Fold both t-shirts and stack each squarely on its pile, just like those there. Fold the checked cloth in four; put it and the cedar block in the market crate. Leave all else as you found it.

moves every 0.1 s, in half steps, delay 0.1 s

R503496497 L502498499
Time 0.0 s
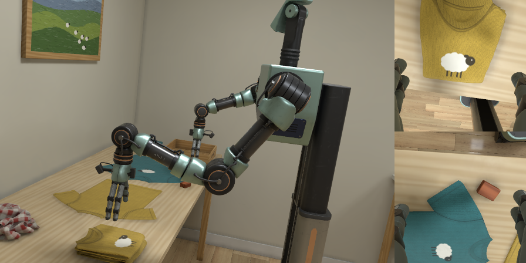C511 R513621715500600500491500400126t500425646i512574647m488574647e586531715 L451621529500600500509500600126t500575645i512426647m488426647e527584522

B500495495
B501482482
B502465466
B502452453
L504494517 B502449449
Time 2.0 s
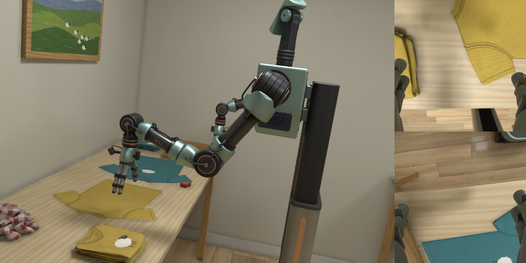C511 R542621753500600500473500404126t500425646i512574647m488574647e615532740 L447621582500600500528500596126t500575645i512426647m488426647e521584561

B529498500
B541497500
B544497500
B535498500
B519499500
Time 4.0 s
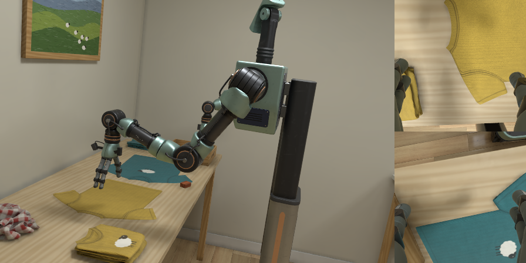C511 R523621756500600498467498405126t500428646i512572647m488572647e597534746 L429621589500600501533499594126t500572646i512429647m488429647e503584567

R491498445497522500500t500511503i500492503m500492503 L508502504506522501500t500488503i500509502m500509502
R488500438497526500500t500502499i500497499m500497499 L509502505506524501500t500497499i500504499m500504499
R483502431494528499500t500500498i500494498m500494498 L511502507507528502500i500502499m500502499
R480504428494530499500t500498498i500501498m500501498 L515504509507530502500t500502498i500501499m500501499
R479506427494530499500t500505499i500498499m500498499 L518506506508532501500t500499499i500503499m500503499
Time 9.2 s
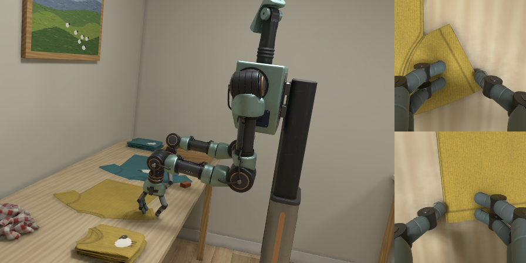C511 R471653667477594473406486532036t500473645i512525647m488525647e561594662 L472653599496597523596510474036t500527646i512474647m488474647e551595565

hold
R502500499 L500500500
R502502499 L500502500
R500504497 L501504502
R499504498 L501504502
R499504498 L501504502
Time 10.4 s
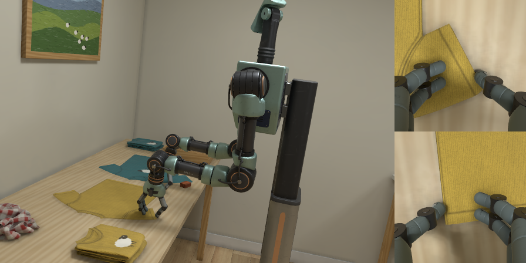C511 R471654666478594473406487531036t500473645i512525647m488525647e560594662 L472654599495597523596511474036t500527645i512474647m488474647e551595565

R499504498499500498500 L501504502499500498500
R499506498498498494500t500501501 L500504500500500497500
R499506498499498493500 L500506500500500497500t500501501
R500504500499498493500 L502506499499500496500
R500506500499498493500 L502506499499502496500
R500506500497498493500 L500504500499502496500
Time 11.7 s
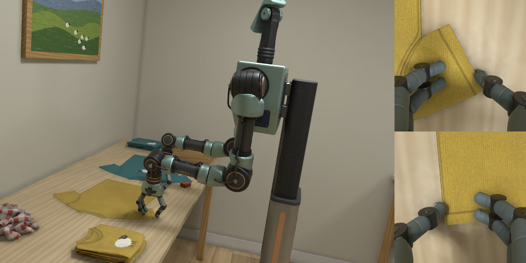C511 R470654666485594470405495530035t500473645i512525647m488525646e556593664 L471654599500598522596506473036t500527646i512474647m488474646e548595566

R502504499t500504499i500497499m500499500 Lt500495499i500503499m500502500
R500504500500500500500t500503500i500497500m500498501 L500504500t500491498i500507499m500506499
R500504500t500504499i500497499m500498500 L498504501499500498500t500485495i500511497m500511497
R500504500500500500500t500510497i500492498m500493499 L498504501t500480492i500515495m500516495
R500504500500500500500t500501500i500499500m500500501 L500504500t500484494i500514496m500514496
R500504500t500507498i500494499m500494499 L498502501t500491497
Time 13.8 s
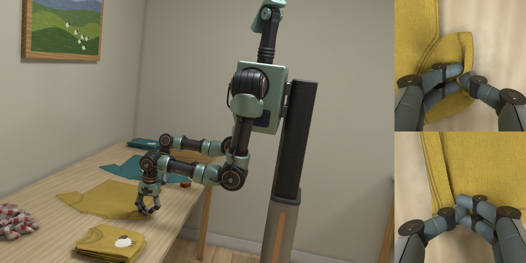C511 R467655667484594471405494530000t500500640i512503643m488500641e552592666 L468655600501598521596505473000t500507642i512495644m488494643e543595566

L500506500
Rm500491497
hold
hold
Rt500514492i500487493m500491496
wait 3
R500500500t500513493i500487494
Rt500505497i500494497m500498499
R500498500t500493503i500504501m500507503
R500494500t500487505i500509502m500511504
R502492499t500484505i500512502m500515504
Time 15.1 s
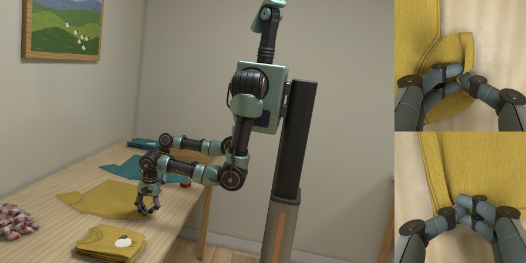C511 R466654667485594471405494530000t500498641i512505645m488503643e552592666 L467655600501598521596505473000t500507642i512495644m488494643e543595566

R502492499t500489504i500507502
R506494498501500502500t500491501i500508501m500515502
R510494497t500496500i500504500m500506501
R519494495500502503500t500494500i500506500m500504500
R523496494500502503500
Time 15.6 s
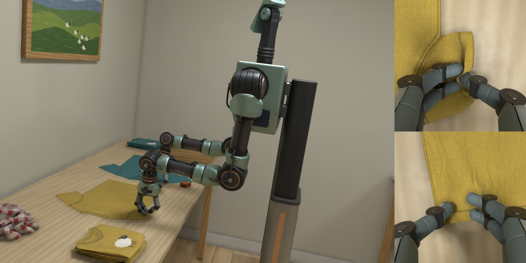C511 R468653667484594471405493530020t500482646i512517647m488520647e555593664 L467655600501598521596505473000t500507642i512495644m488494643e543595566

R526496494t500495500i500505500m500503500
R526498494501500502500i500504500
R523498494501500502500t500497500i500504500m500503500
R517498496
R509500498
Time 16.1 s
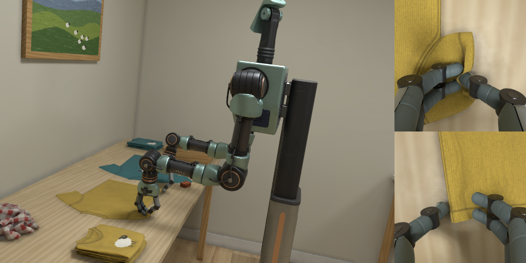C511 R474652666482594472405491530030t500476646i512523647m488523647e561594662 L467655600501598521596505473000t500507642i512495644m488494643e543595566

hold
hold
R502498499
R502498499501500502500
R499502498501502504500
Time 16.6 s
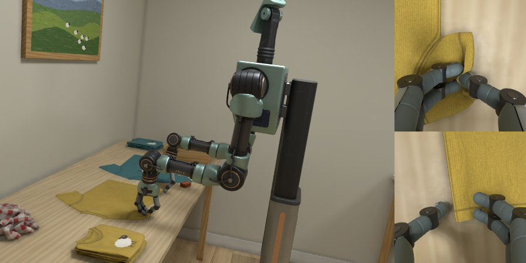C511 R475652666481594472405490530032t500475646i512524647m488524647e562594661 L467655600501598521596505473000t500507642i512495644m488494643e543595566

R496508498501502504500
R495510497501502504500
R495510497502502506500
R496508495
R499508498
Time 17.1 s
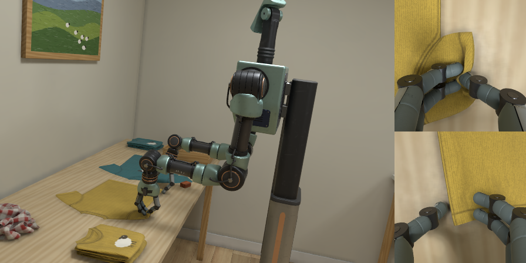C511 R473654665477594473406486532032t500476645i512524647m488524647e563594660 L468655600501598521596505473000t500507642i512495644m488494643e543595566

R499506498
L501506502500500497500
R500504500t500499501
L503506500
hold
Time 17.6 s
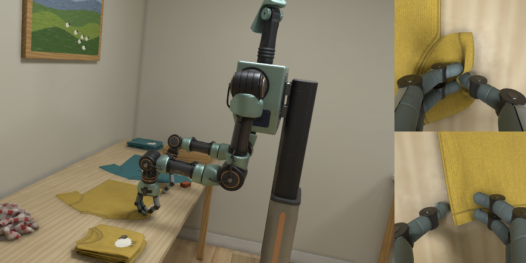C511 R473654665477594473406486532032t500475645i512524647m488524647e563594660 L467655600501598521596505473000t500507642i512495644m488494643e543595566

hold
R499504498t500502500i500498500m500498500
R497504500t500505499i500495499m500495499
R496504501t500511497i500491498m500491498
R494504502t500517494i500487496m500486496
R496502501t500523490i500482493m500481493
R497500500t500513495i500489496m500488496
R497502500t500501501i500497500m500497500
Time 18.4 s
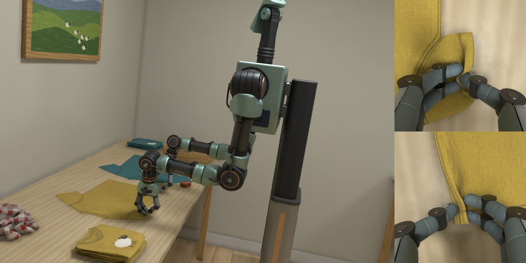C511 R472655665477594473406486532000t500495639i512508642m488509643e562594661 L467655600501598521596504473000t500507642i512495644m488494643e543595566

R494504499t500494504i500503503m500502502
R494504499t500495504m500501502
R496504501t500499502i500500501m500501502
R496504501t500505499i500496499m500499501
R494504502t500508497i500493498m500497500
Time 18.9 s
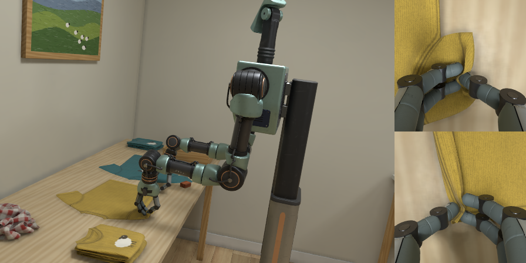C511 R471655666477594473406486532001t500490643i512510645m488506643e561594661 L467655600501598521596504473000t500507642i512495644m488494643e543595566

R494504502t500512494i500490496m500494498
R494504502t500514493i500491496m500492498
R494504502t500518491i500489495m500489496
R494504502t500518490i500489495m500488496
Rt500518490i500488495
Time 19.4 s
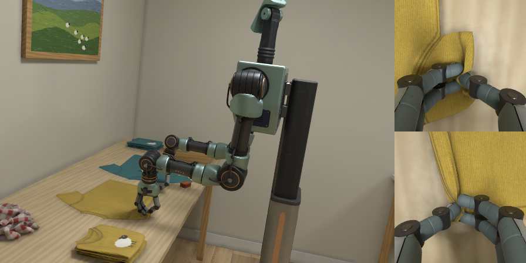C511 R469655666477594473406486532000t500493643i512505643m488505643e559594662 L467655600501598521596505473000t500507642i512495644m488494643e543595566

R498504501t500519489m500487495
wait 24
Li500512494
hold
hold
hold
hold
hold
hold
hold
hold
hold
hold
hold
hold
hold
hold
R500502500499500498500 L500494500
R500498500498500494500 L497482503
R498492501498500491500 L488466504500500500500t500481489m500513495
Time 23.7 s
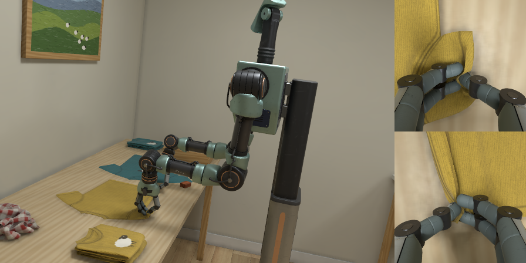C511 R468655666477594473406486532000t500493643i512504643m488505643e559594662 L468655600502598521596504473000t500507642i512495644m488494643e543595566

R497486503498498488500i500488494 L482454507t500486493i500509496m500509497
R494482502497498487500t500514493i500492497m500491497 L474448509498500501500t500492496i500504498m500505499
R491482502497498487500t500509496i500497499m500495499 L466450509t500494498i500503500m500503500
R490484503499498486500t500507498i500498500m500497500 L453454512497502500500i500503499
R488486504499498486500t500507497i500498499m500496499 L445464514i500504499m500504499
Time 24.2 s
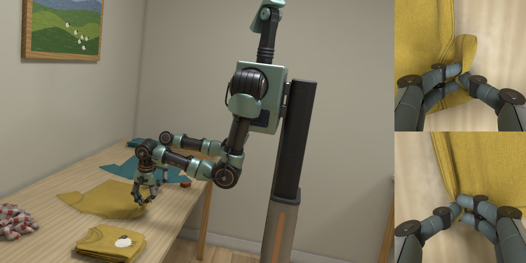C511 R467651667488595471405497531000t500492643i512504644m488506644e550592665 L460643603501598520596504473000t500507643i512494645m488493644e534594570

R485488504497498487500t500508497i500497499 L434472520t500493497i500505498m500505498
R485492504497500487500i500496498m500494498 L431482520
R485496504497500487500 L430490521498500501500
R485498504497498487500t500508496 L431502520t500492496
R485502504497498487500 L431512520498500501500
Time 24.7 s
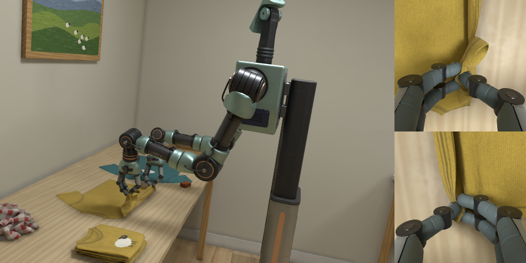C511 R463650668500595469405510530000t500493644i512505644m488506645e540587669 L443638608502598518596503472000t500506644i512494645m488493645e516589574

R487502503499498486500 L435520519498500501500t500490495i500507497m500507497
R487506503499498486500 L443528515498500501500t500487493i500509496m500509496
R490508503497498484500 L455536511498500501500t500485492i500511495m500511495
R494510502496500485500 L466542509t500483490i500513494m500513494
R496508501498500488500 L475544507t500481489i500515493m500515493
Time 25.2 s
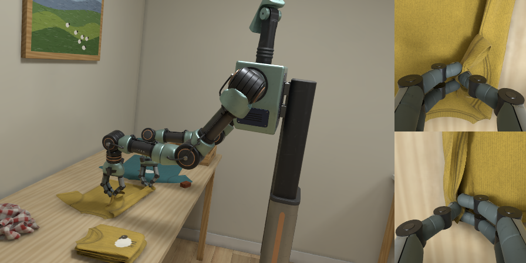C511 R460651669512594467407522528000t500493644i512505644m488506645e530581673 L429645612502599517596503472000t500506643i512494645m488493645e503582576

R498508501498500491500 L485538504498500501500t500480488m500516493
R500504500499500493500 L493526501
R503502500 L498512501t500481489i500514493m500514493
Lt500487493i500509496m500510496
Lt500492496i500505498m500505498
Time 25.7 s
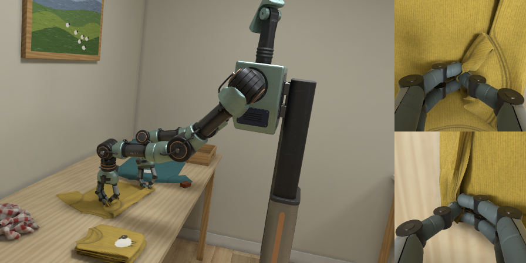C511 R459654669520592465409530528000t500493644i512505644m488506645e523576676 L424654613502599516596503472000t500506643i512495645m488494645e497578577

hold
Lm500506498
Lt500492496
hold
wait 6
R498496501500498503500
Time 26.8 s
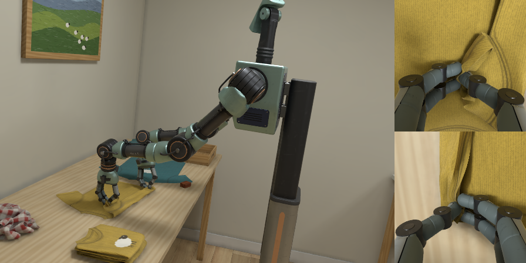C511 R459654669520592465409530528000t500493644i512505644m488506645e523576676 L424654613502599516596503472000t500506644i512495645m488493645e497578577

R494496502502498506500 L500496500
R490496503505498509500
R490496503506500508500 L498496501
R487494503506500511500 L500496500
R487494503506498511500 L498494501
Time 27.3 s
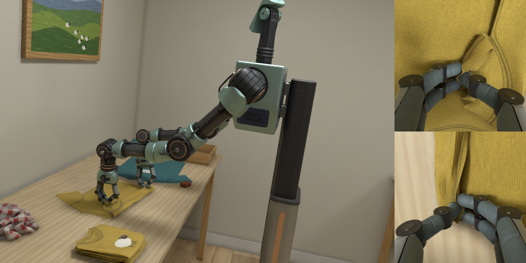C511 R456653670515594469407524528000t500493644i512505644m488506645e523576675 L424653613502599516596503472000t500506644i512495645m488493645e496577577

R491496502505498509500 L500496500
R493496501503500507500 L500496500
R496498501
hold
hold
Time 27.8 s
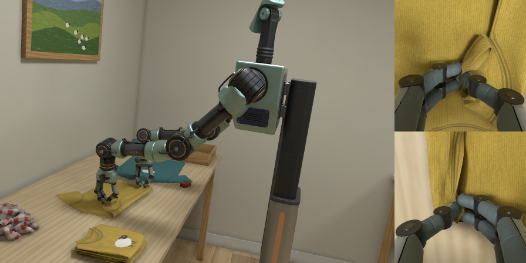C511 R453653671509595472405517528000t500493644i512505644m488506645e525578674 L423653614502599516596503472000t500506644i512495645m488493645e495577577

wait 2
L502498499
R502498499m500494498 L502498499500500503500
R500498500t500505498i500498500m500497499 L500498500t500495498i500503499m500503499
R497496500501500502500t500497500i500504501m500503501 L501498502501500504500t500503500i500496500m500497500
R498494501t500492502i500509502m500508502 L498496501501500504500t500509501i500491501m500492501
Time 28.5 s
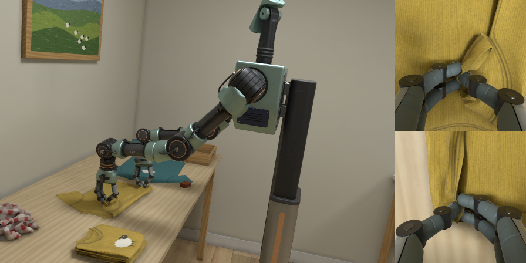C511 R453653671509596472405517528000t500492644i512506645m488507645e524577674 L423653614500599516596505472000t500507644i512494645m488493645e496577577

R497494500503500500500 L498496501501500504500t500508502i500492502m500494502
R496494501503500500500t500491501i500510501m500510501 L496492501501500504500t500510501i500490501m500491501
R494494502503500503500t500496500i500504500m500505500 L498492501501500504500t500506501i500495501m500495501
R497494503503500503500t500493500i500507500m500507500 L498492501499500506500t500507500i500493500m500493500
R497494503503500503500t500496500i500504500m500503500 L498492501499500506500t500504500i500496500m500496500
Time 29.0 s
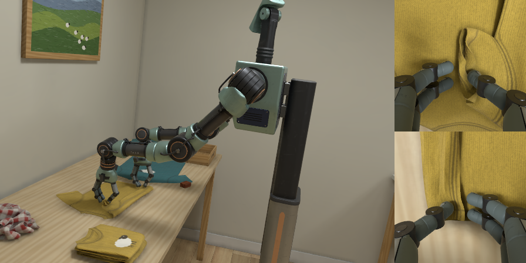C511 R451652671507596474405515528018t500482645i512517646m488518647e524577674 L422652614496599517596508472020t500519645i512482647m488483647e498578577

R496490501504500505500t500494500i500506500m500506500 L497492500499500506500t500505500i500494500m500494500
R494488502503500507500m500504500 L497490500499500506500i500496500
R494482499503500507500t500497500i500503500 L498482501498500504500t500504500i500496500m500496500
R493472501503498507500t500498500i500502500m500502500 L498472501498500504500t500503500i500497500m500497500
R494468502503498507500 L498468501498500504500
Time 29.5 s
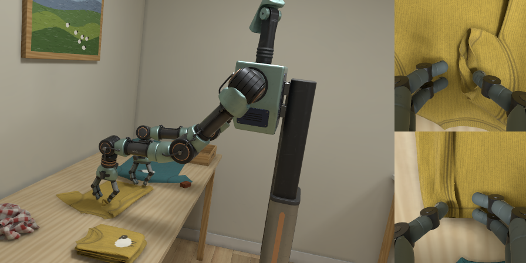C511 R449648672502597477404509528030t500476646i512523646m488523647e526578672 L420648614492598516595512472033t500525645i512476647m488476647e499579578

R496468501503500507500 L498468501498500504500t500502500i500498500m500498500
R497474500502500506500 L498474501498500504500t500501500
R497480500503500503500 L500480500
R500490500
R500494500501500502500
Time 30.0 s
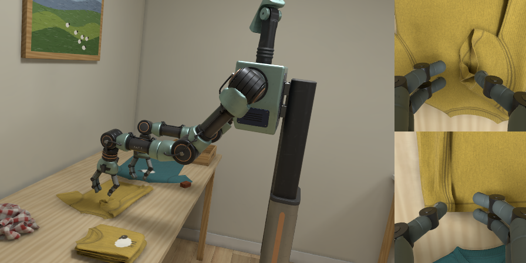C511 R448643672498598479404504528032t500475646i512524646m488524647e527580670 L420643615489598515595514472036t500527646i512474647m488474647e501580579

hold
L503496500
hold
hold
L506500498500500503500
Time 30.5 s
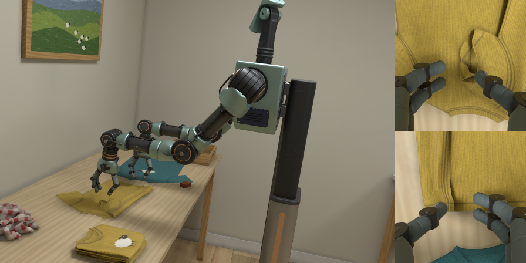C511 R448643672498598479404504528032t500475646i512524646m488524647e527580670 L420643615489598515595514472036t500527646i512474647m488474647e501580579

L512502496502498506500
L518504493503496510500
L521506494506496513500
L521510494508496516500
L518514493508494516500
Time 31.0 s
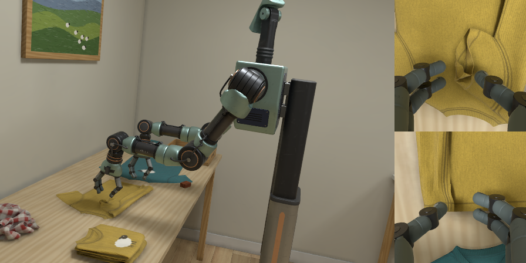C511 R448643672498598479404504528032t500475646i512524646m488524647e527580670 L423645613480596518594524475036t500527646i512474647m488474647e510586577

L509520495506496513500
L500526500505498509500
L488522502
L484516503500500500500
L477504503498500501500
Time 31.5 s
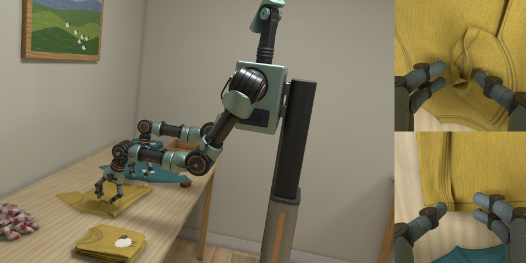C511 R448643672498598479404504528032t500475646i512524646m488524647e527580670 L422650613473594521592531478036t500527646i512474647m488474647e513587575

L477500503500500503500
L473496504501500507500
L470498504503500510500
L467496504503500513500
L468496502503500513500
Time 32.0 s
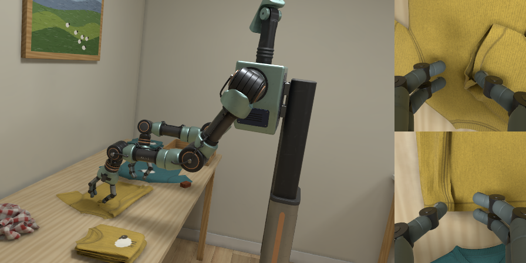C511 R448643672498598479404504528032t500475646i512524646m488524647e527580670 L414650615467592522590537478036t500527645i512474647m488474647e507585576

L468496502503500513500
L468496502503500513500
L474496503503500510500
L478494502502500509500
L484488503
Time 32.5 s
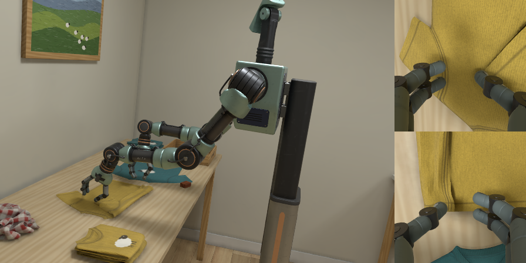C511 R448643672498598479404504528032t500475646i512524646m488524647e527580670 L406650616459588524587545479036t500527645i512474647m488474647e505583575

L487484503501500504500
L490478503501500502500
L491474502
L494472502
L497476503
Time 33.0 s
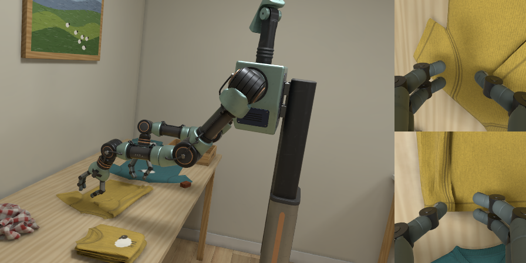C511 R448643672498598479404504528032t500475646i512524646m488524647e527580670 L402645616458587524586547480036t500527645i512474647m488474647e502582576

L498480501
L500486500
L500492500
hold
hold
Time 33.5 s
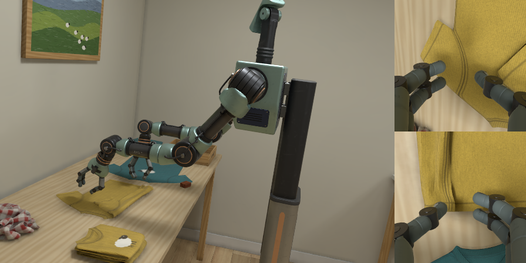C511 R448643672498598479404504528032t500475646i512524646m488524647e527580670 L402642617458587524586547480036t500527645i512474647m488474647e502581576

hold
B503500500
B510502500
B522504499
L497502500499500498500 B534506499
B544507499
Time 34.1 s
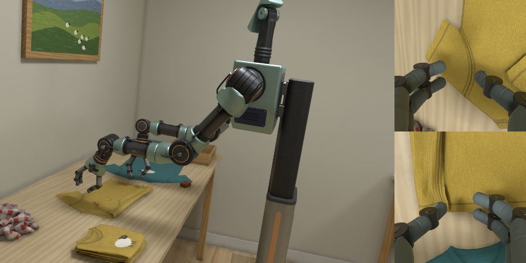C511 R443642673497598479404503528032t500475646i512524646m488524647e523580671 L397641618457587524585548479036t500527645i512474647m488474647e497581577

B551508499
B557509498
B558509498
B558509498
B553509499
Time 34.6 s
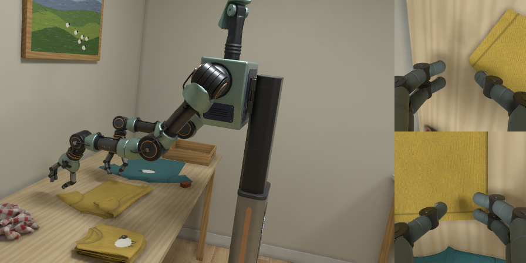C511 R414643678498598479404504529032t500475646i512524646m488524647e497580674 L368642622458588524586547479036t500527645i512474647m488474647e470581581

B548508499
B540507499
B530505499
B519503499
hold
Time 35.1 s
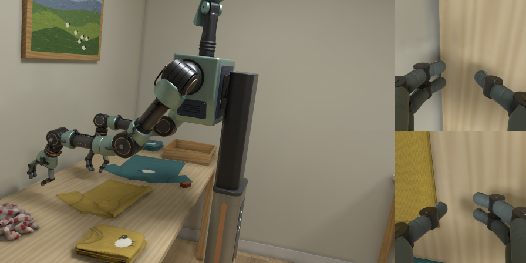C511 R392643681498598479404504529032t500475646i512524646m488524647e473580677 L346643625459588524586546478036t500527645i512474647m488474647e446581584

hold
hold
L503496500
hold
hold
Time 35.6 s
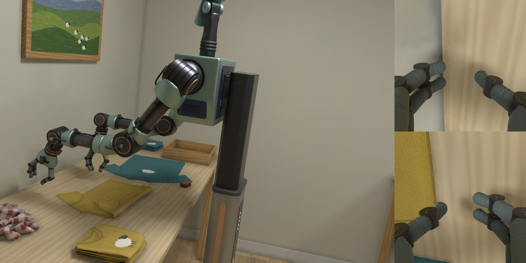C511 R393642681497598480404504529032t500475646i512524646m488524647e473580677 L347642626458587524586547478036t500527645i512474647m488474647e446581584

hold
hold
hold
hold
R507500499 L510500500497502497500
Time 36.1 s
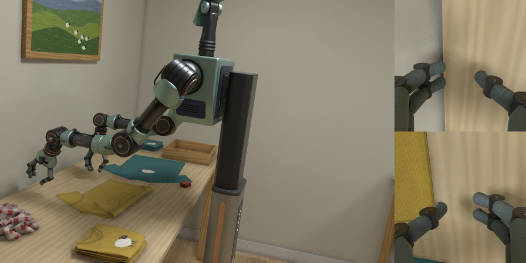C511 R393643681498598479404504529032t500475646i512524646m488524647e473580677 L347642626458588524586547478036t500527645i512474647m488474647e445581584

R513502503 L517502502494506492500
R521506504502500499500 L531504503491512486500
R529506504 L541506506488514482500t500499500i500501500m500501500
R534510503503498500500 L548508505485516479500
R533510506 L548508505484518477500m500502500
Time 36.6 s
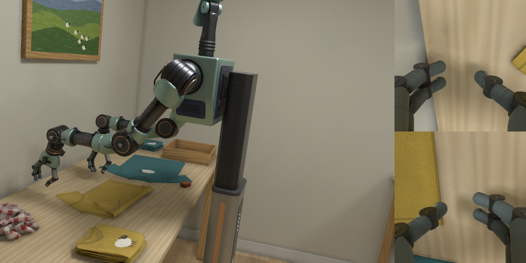C511 R398645682498598481404504529032t500475646i512524646m488524647e477583676 L354644626472594520588533466035t500526645i512474647m488475647e445580586

R534510503503500500500 L551510505484518477500m500501500
R534510503502500499500 L548510505484518477500t500499500i500501500m500501500
R534510503502498499500 L548510505484518477500
R532510505503498497500 L549508506484518477500
R532508505 L548510505485516479500
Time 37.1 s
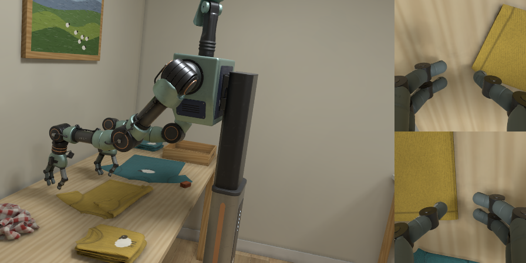C511 R406648683498598482404504528032t500475646i512524646m488524647e484587675 L366647627492599510586512450033t500525645i512475647m488476647e444578590

R531508503502500499500 L545510505485516479500
R525506503 L534506503489512483500
R517504502 L525504503491508489500
R508502501 L514500499495504494500
hold
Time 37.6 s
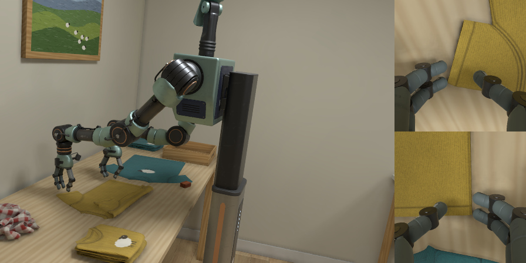C511 R411649684499599483404504528032t500475646i512524646m488524647e489589674 L375650628507600499580494441033t500525645i512476647m488476647e441574594

hold
L502498499
hold
R502502499503500500500 L501502502
R500506500 L501508502
R499510498 L500512500501500502500
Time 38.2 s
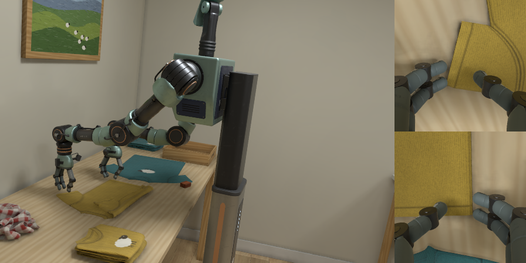C511 R411650684499599484404504528032t500475646i512524646m488524647e489589674 L375650628508600499580493441033t500525645i512476647m488476647e441573595

R497512497 L499512498
R497510497 L500512500
R499508498 L500508500
L502504499
L502500499
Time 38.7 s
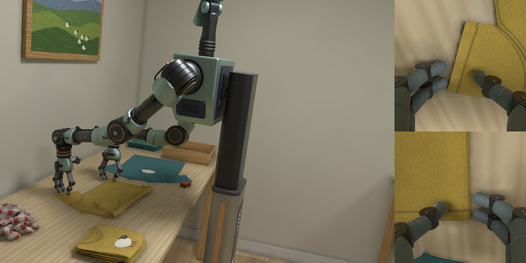C511 R410653683500599484404504528032t500475646i512524646m488524647e488589674 L375654629507600499580494441033t500525645i512476647m488476647e439572595

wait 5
L503496497
hold
hold
hold
R502500499
R502504499 L503502500
